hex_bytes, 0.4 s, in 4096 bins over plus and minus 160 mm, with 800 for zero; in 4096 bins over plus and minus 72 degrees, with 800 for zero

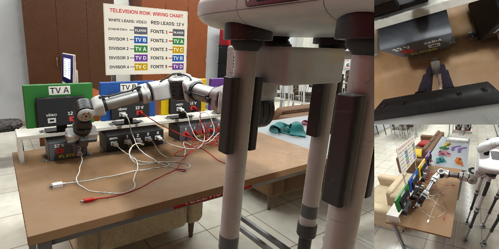R -419 421 1165, -27 87 42, 85 0 53, 20. Base. Camera 467, 1 25 97, 100 -3 0

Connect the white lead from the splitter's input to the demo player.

81580A8278008067FCFFF800800800
